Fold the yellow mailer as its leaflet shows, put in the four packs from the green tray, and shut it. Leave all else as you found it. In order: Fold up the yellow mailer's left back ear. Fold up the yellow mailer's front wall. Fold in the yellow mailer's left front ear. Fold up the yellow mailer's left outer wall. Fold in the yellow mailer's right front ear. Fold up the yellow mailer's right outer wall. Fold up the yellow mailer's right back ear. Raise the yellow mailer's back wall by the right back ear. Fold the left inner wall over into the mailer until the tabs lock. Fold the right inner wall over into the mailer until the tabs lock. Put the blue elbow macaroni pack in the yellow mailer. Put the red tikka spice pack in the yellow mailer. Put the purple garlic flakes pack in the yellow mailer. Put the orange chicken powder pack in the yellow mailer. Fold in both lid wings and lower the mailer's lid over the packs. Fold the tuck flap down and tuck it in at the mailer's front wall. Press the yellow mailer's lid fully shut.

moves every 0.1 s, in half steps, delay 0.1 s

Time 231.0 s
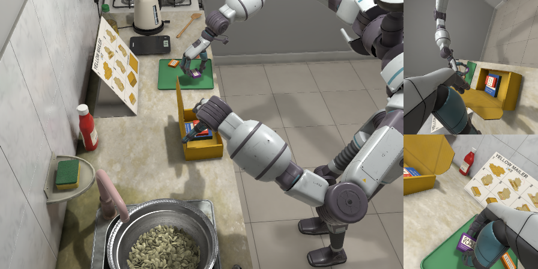C545 R494782640500600499408500461036t521528653i530584655m506585654e608690710 L493740505446582521468503405119t521514652i530370654m505370654e599732416

Re498492499
hold
hold
hold
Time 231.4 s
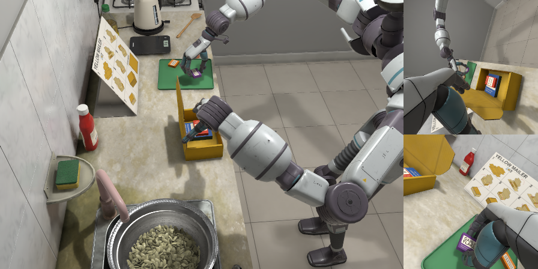C545 R494782640500600499408500461036t521528653i530584655m506585654e608689710 L493740505446582521468503405119t521514652i530370654m505370654e599732416

hold
R501482488
R503466472
R506452446502502501500
R507450425501504498500
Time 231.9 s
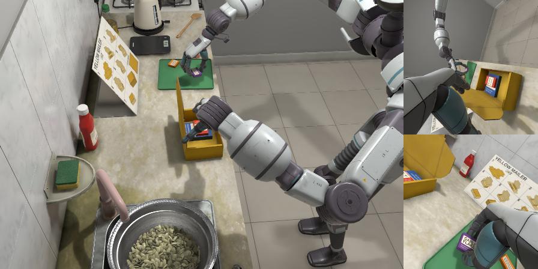C545 R494777636500600500408500461036t521528653i530584655m506585654e607687709 L493740505446582521468503405119t521514652i530370654m505370654e599732416

R505462408501506498500e461478475
R502480398500510500500e450482469
R502488396500510500500e442486461
R503494397500510500500e440492457
